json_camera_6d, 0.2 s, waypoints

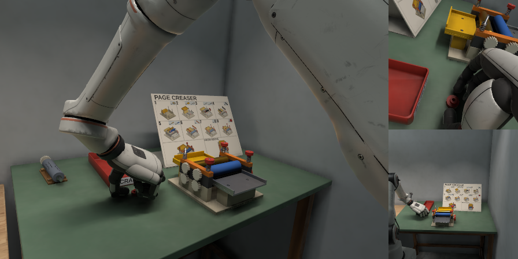R -168 185 693, -23 84 49, 89 -2 45, 20, tips 24 38 155, 24 96 156, 8 62 105, -14 57 94, -31 55 84. Base. Camera 335, 8 -98 -20
{"arm": {"position": [-0.168, 0.185, 0.693], "rotation": [-0.387, -0.537, 0.750, 0.894, -0.019, 0.448], "gripper": 0.020, "thumb": [0.024, 0.038, 0.155], "index": [0.024, 0.096, 0.156], "middle": [0.008, 0.062, 0.105], "ring": [-0.014, 0.057, 0.094], "little": [-0.031, 0.055, 0.084]}, "base": [0.000, 0.000, 0.000]}

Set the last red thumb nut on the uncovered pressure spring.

{"arm": {"position": [-0.168, 0.186, 0.693], "rotation": [-0.387, -0.536, 0.750, 0.894, -0.019, 0.448], "gripper": 0.020, "thumb": [0.024, 0.037, 0.155], "index": [0.024, 0.096, 0.156], "middle": [0.008, 0.062, 0.105], "ring": [-0.014, 0.057, 0.094], "little": [-0.030, 0.055, 0.084]}, "base": [0.000, 0.000, 0.000]}
